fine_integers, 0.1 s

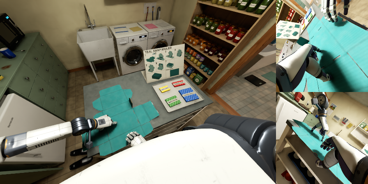R 225 -29 25, 45 23 -86, 77 39 51, 52, tips 15 14 124, 21 80 126, 4 80 126, -12 81 122, -27 83 109. L 387 85 14, 18 1 -98, -4 100 0, 68, tips 16 9 122, 15 -103 124, 6 -44 75, -10 -40 66, -22 -39 60. Base. Head -23 53. Camera 115 -28 683, 56 -24 -79, -39 -92 0
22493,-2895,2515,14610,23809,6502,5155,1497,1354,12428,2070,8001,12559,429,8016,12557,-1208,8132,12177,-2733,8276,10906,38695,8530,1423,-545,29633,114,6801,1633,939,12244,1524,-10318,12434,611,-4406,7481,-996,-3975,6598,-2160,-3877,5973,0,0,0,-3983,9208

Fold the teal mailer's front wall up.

23923,-2874,776,14631,23837,6489,5139,1513,1371,12442,2067,8020,12560,428,7972,12509,-1211,8108,12180,-2760,8282,10900,38709,8939,335,-559,29713,506,5309,1760,765,12315,1780,-9154,12682,636,-4367,7488,-1008,-3989,6655,-2138,-3877,5958,-4,0,-1,-4002,9201
